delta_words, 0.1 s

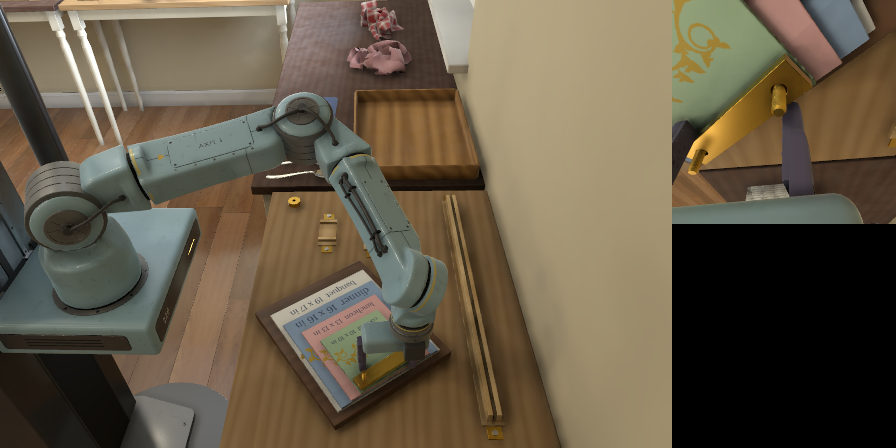R 94 768 531, 1 100 -1, 100 -1 6, 72. Base. Camera 819, -2 65 76, 100 4 0

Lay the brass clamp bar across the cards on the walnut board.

R right 12 up 1 away 17 ccw 10 B500500500
